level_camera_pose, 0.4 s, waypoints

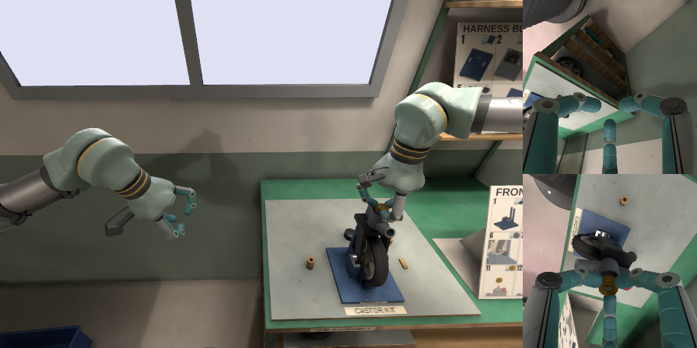R 279 376 366, 0 100 2, 14 -2 99, 21, tips 0 -19 132, 14 8 131, -17 10 132. L -192 411 364, 29 92 25, -94 23 27, 28, tips 0 22 133, 19 -11 133, -19 -11 132. Base. Camera 614, 0 60 80, 100 0 0
R570594342500600502514498599021t500500500i500500500m500500500 L452603341529592525406523527028t500500500i500500500m500500500 B500500500

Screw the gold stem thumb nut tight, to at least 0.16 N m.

R570594341500600503551497586005t500506497i493496495m509494494
